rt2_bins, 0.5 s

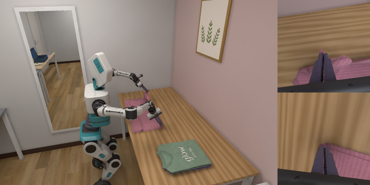R 599 -226 49, 46 0 -89, -89 0 -46, 4. L 601 273 179, 64 1 -77, 1 -100 0, 4. Base. Camera 103 -1546 1050, 19 88 -43, 97 -23 -3

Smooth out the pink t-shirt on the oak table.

0 155 128 128 128 128 128 252 128 128 128 128 128 128 251 100 128 128
